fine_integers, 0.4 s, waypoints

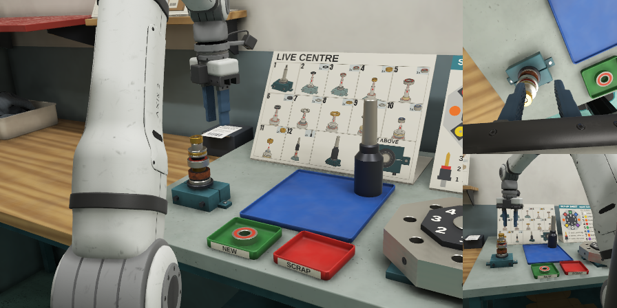R 550 250 188, 0 0 -100, -31 -95 0, 39. Base. Camera -218 -379 446, 75 58 -32, 60 -80 -6
54983,24983,18775,30989,-4886,29,3891,0,0,0

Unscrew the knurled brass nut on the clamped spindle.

52252,28894,17412,30281,-8303,-21,3891,-3,0,0
